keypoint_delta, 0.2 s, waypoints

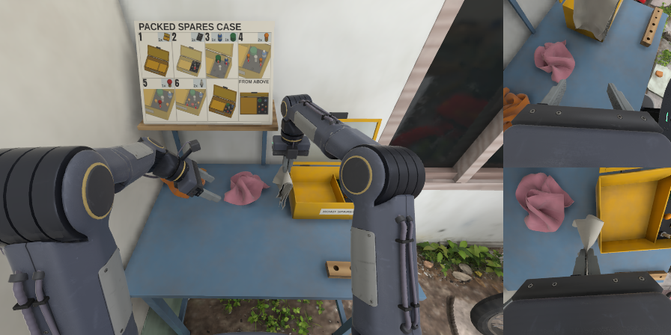R 121 486 544, -1 100 0, 100 1 -1, 3. L -121 491 457, 60 77 22, 35 0 -94, 79. Base. Head 0 41. Camera 697, 0 66 75, 100 0 0

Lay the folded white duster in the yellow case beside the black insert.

R512488501501499500492500500 L500500500 B500500500
